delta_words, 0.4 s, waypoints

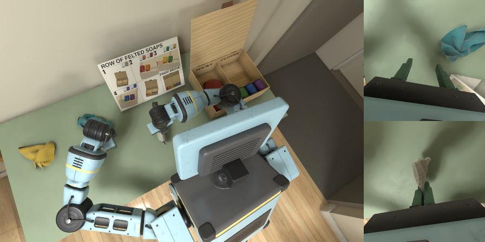R -14 915 240, 1 100 0, 86 -1 51, 3. L -244 896 174, -1 100 1, -48 -1 88, 60. Base. Camera 1868, 10 95 30, 99 -10 0

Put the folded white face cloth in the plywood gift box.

R left 1 tipaway 0 close 1 L right 0 B500484500
